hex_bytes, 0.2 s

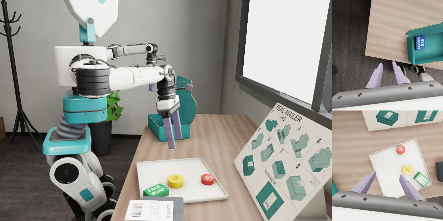R 40 345 854, 19 98 -6, -31 0 -95, 88. L -88 267 1530, 1 100 0, 30 0 -95, 36. Base. Camera 1249, 0 26 97, 100 -1 0

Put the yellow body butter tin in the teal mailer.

88CA358E97D78088C1504800800800800800800B85800800800
